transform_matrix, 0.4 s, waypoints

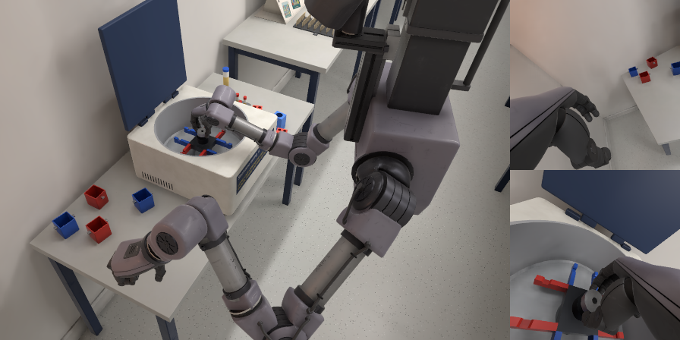R 598 -329 172, 0 1 -100, 83 -56 -1, 33, tips 15 21 124, 22 69 125, 5 69 125, -12 42 58, -27 39 53. L 505 401 399, 0 0 -100, -100 0 0, 55, tips 15 -12 124, 24 -82 125, 5 -82 125, -11 -40 66, -27 -37 59. Base. Camera 213 812 1183, 11 -69 -71, -98 -19 4
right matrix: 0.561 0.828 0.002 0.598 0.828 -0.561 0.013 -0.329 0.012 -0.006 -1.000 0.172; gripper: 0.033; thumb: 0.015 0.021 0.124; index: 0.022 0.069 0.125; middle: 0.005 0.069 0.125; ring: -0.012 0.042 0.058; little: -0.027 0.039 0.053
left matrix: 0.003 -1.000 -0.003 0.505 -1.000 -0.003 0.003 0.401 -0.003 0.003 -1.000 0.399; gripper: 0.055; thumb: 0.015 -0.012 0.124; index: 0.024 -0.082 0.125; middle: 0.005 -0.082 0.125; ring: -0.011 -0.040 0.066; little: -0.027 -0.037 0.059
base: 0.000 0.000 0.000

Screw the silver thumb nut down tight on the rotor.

right matrix: 0.996 0.088 0.001 0.598 0.088 -0.996 0.003 -0.329 0.002 -0.003 -1.000 0.171; gripper: 0.018; thumb: 0.016 0.034 0.121; index: 0.021 0.062 0.123; middle: 0.005 0.059 0.122; ring: -0.012 0.043 0.056; little: -0.027 0.040 0.051
left matrix: 0.003 -1.000 -0.003 0.505 -1.000 -0.003 0.001 0.401 -0.001 0.003 -1.000 0.399; thumb: 0.014 -0.012 0.124
